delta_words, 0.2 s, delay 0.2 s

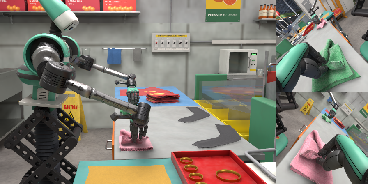R -17 401 1179, -4 94 34, -9 -34 94, 0, tips 16 34 124, 22 50 125, 4 48 126, -13 47 122, -28 49 109. L -49 399 1824, 2 94 -35, -9 35 93, 0, tips 16 -34 124, 21 -50 126, 3 -49 126, -12 -47 122, -28 -49 109. Base. Camera 1240, 0 17 99, 100 0 0

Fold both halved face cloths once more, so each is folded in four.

R up 1 near 2 tipnear 1 open 17t499491499i500519501m499522500r499524501l499523501 L up 1 away 2 tipaway 1 open 17t500509499i500482500m500478500r499479501l499477501
